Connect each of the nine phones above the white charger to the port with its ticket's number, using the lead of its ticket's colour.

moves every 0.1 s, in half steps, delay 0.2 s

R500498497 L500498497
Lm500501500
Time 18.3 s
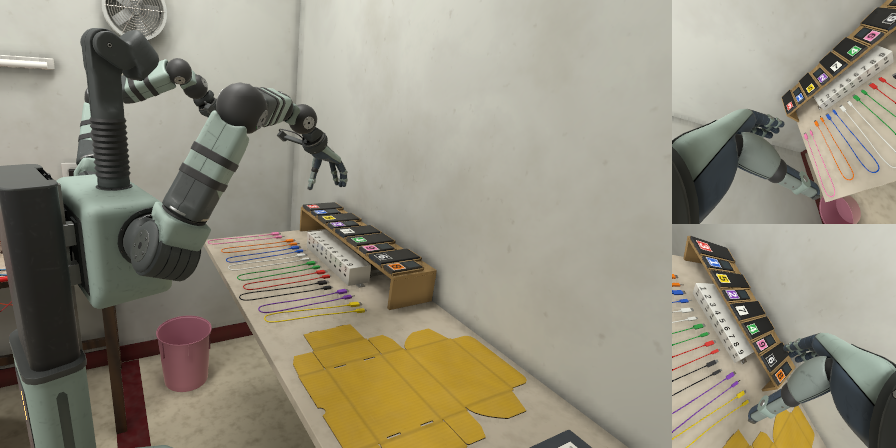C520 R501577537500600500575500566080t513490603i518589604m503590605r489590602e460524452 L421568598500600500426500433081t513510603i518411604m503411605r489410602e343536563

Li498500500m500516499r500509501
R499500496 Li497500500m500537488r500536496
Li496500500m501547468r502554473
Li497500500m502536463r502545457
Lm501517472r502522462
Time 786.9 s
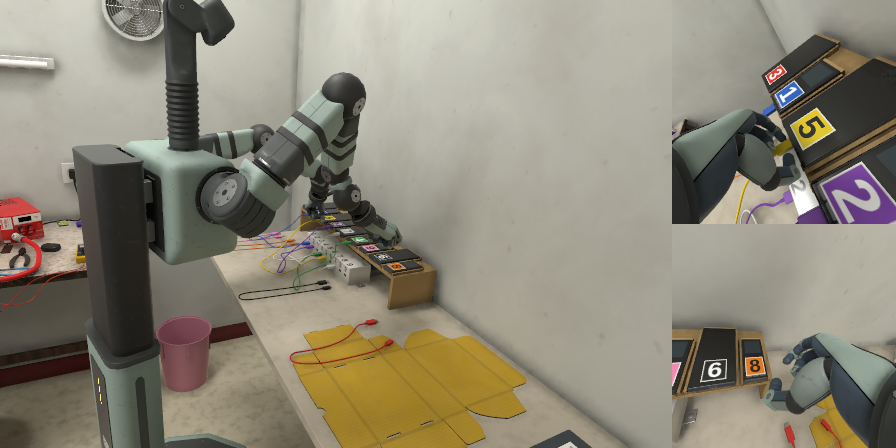C520 R544614528511587549597500477014t514521591i514559592m506536562r492533555e506516476 L498638631527596504555487417009t512476590i515445591m505463557r492465550e451557570

R477498457490530502500 L474456489501500498500t501500500i500501500
R473498451489534504500 L470446485504504497500m500500502
R473500446488536505500 L476446472509514496500m500500501
R474502445488536505500 L487450460513522493500
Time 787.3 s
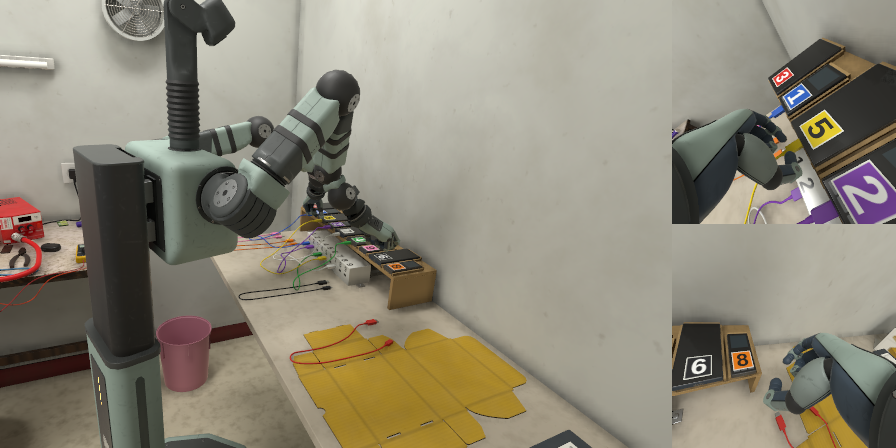C520 R542615522517589543593500463014t514521591i514559592m506536562r492533555e502515479 L496633630528596504555487417008t514475590i515446592m505464561r492466555e448549571

R475502447490534506500 L499458448512524490500
R475500447489534508500 L511466443512526490500t500502500i500498500
R477500448489536508500 L517474439512526490500
R477502448491536509500 L519478440511526487500
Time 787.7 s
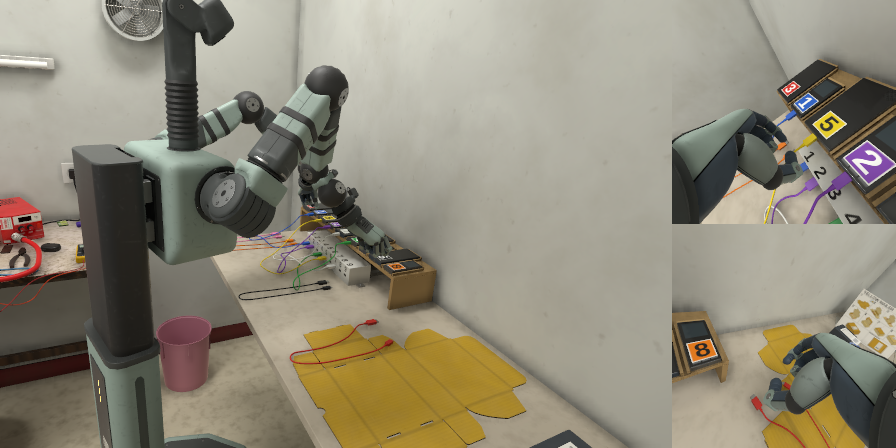C520 R536615510522593530580500440014t514521591i514559592m506536562r492533555e497514482 L493622622534594507542492410008t514475590i515446592m505464562r492466555e441533570

R475502447491536509500 L521480441511524487500
R475502447493534510500 L519482445510524489500
R475502447493534510500 L517484453507520490500
R475502447494536513500 L512488463504516491500
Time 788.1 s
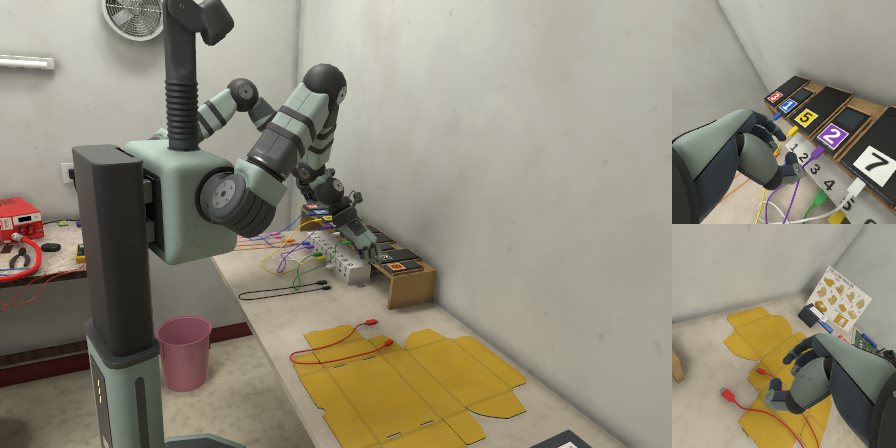C520 R531616498523596517560500420014t514521591i514559592m506536562r492533555e496513482 L498617610543590508523497403011t514477590i515444592m505464562r492466555e438525565

R477502448494536513500e525504477 L506492479
R477502448495534511500 L501498494501502498500
R478502451496532512500
R480500459497528510500
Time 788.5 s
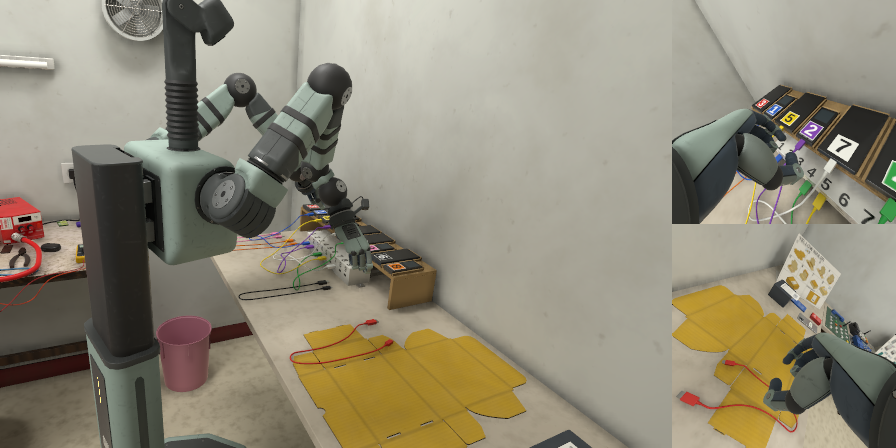C520 R526617486518598507537500407014t514521591i514559592m506536562r492533555e500513478 L501615602549587506511500401011t514477590i515444592m505464562r492466555e437523563

R487500476497516505500
hold
hold
R497498501
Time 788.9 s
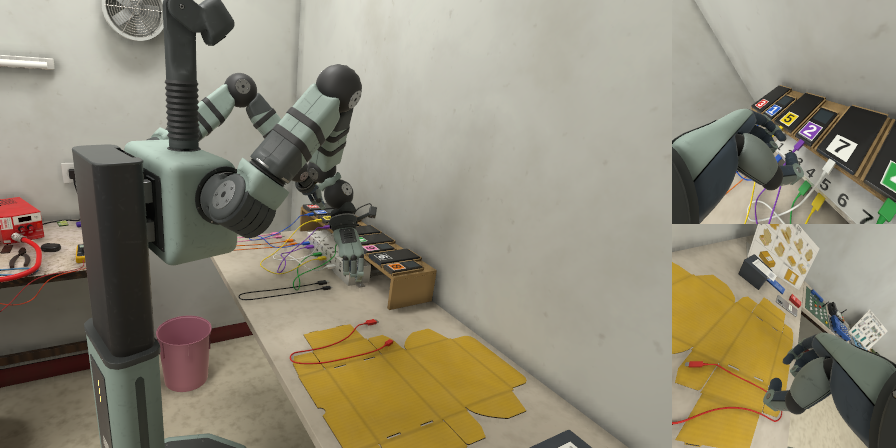C520 R522617478512599502518500402014t514521591i514559592m506536562r492533555e503513472 L501615602549587506511500401011t514477590i515444592m505464562r492466555e437523563

L498498499
hold
hold
L499496497
hold
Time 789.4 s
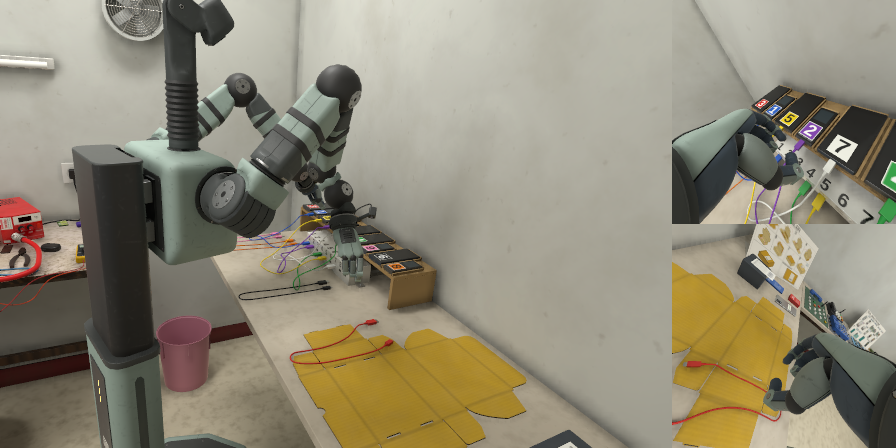C520 R522617478512599502518500402014t514521591i514559592m506536562r492533555e503513473 L501615602549587506511500401011t514477590i515444592m505464562r492466555e437523563

hold
hold
B501503502
B506512510
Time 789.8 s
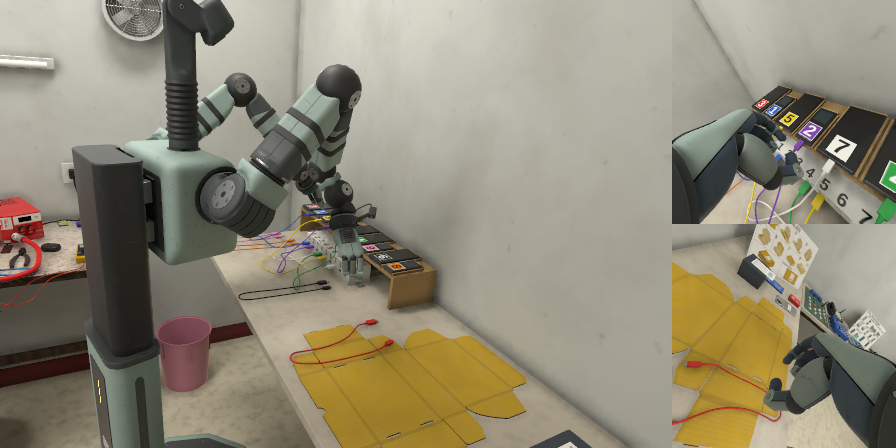C520 R522617478512599502518500402014t514521591i514559592m506536562r492533555e503513473 L501614601549587506511500401011t514477590i515444592m505464562r492466555e437522562

B512525520
B517537530
B521546537
B523552542
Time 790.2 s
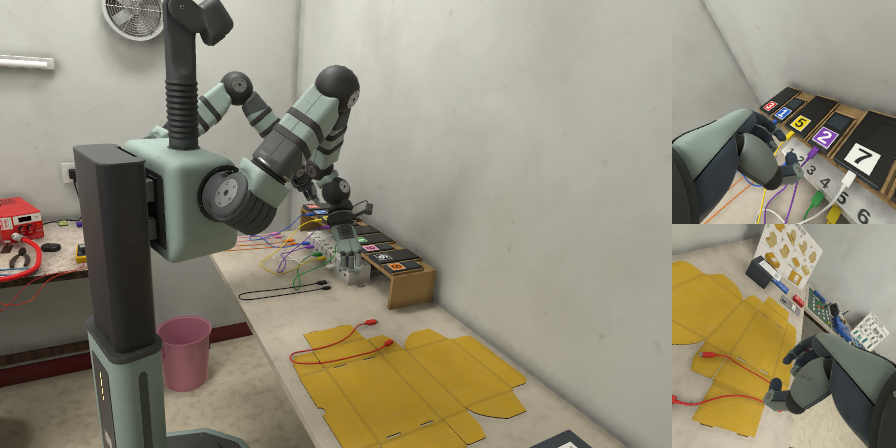C520 R520617488511599503522501403014t514521591i514559592m506536562r492533555e502513481 L495614611549587509516501401011t514477590i515444592m505464562r492466555e433523569

B524555543
B524554542
B522549539
L499498494 B518540534
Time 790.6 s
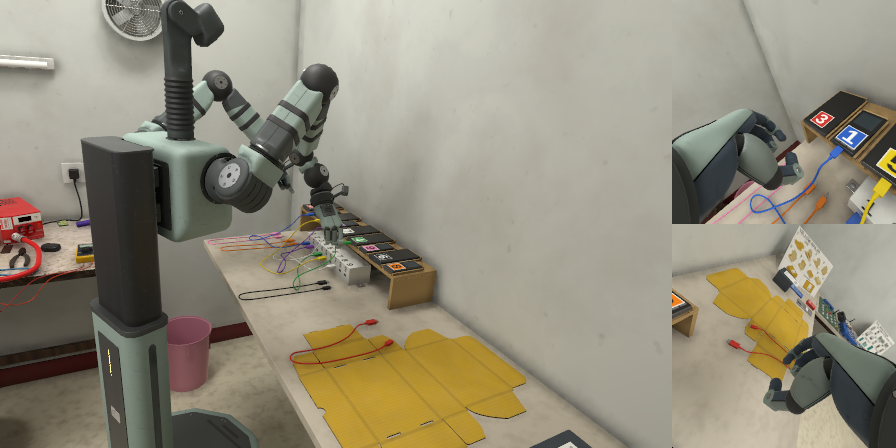C520 R509617528511599504535500406014t514521591i514559592m506536562r492533555e492513515 L467615647548587514528500404011t514477590i515444592m505464562r492466555e414523594

B513530525
B508518515
hold
hold
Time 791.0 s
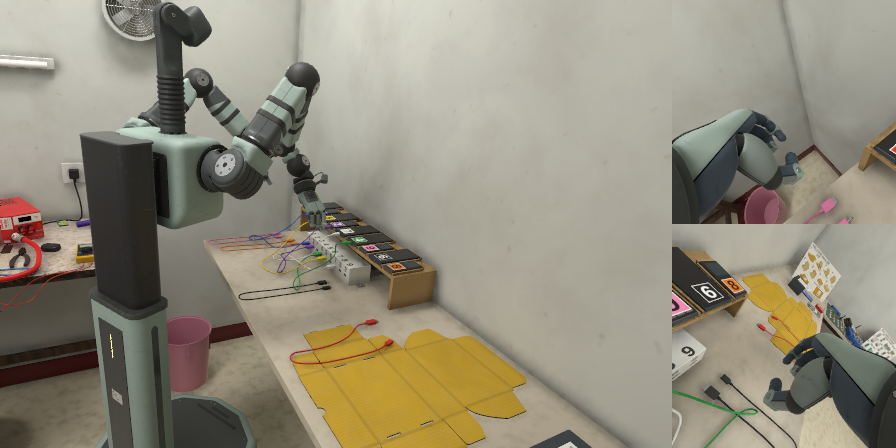C520 R497617554511599505543499410014t514521591i514559592m506536562r492533555e482513542 L445615668546587518537500407011t514477590i515444592m505464562r492466555e395522612

hold
hold
hold
hold
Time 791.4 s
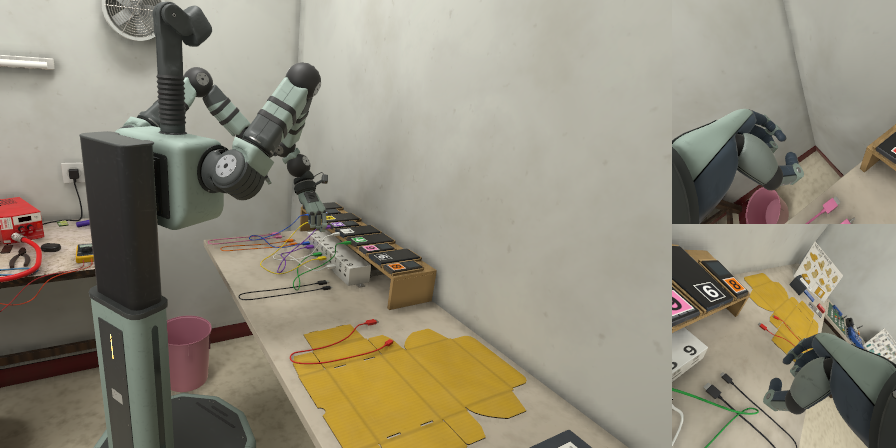C520 R498617553511599505543500410014t514521591i514559592m506536562r492533555e481513544 L446614667546587519537501407011t514477590i515444592m505464562r492466555e394522613

hold
hold
hold
hold
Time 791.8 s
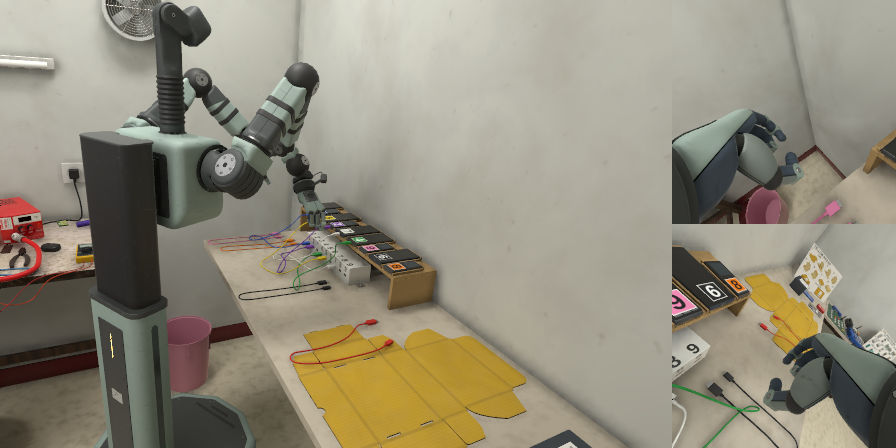C520 R498617554511599505544500410014t514521591i514559592m506536562r492533555e481513544 L445615668546587519537500407011t514477590i515444592m505464562r492466555e394523613

R499514501
R497534506
R498554509
R498568509
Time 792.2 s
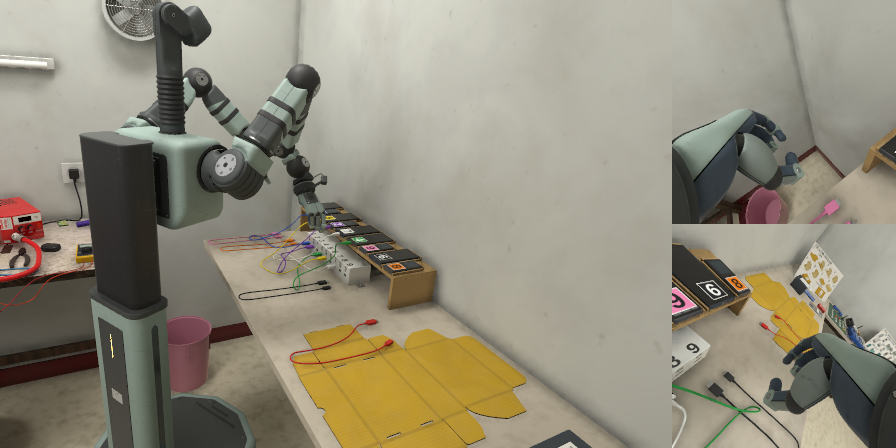C520 R498619554511599505544500410014t514521591i514559592m506536562r492533555e481514545 L445614668546587519537500407011t514477590i515444592m505464562r492466555e394523613

R499582507
R499592507
R497592506
R497586503
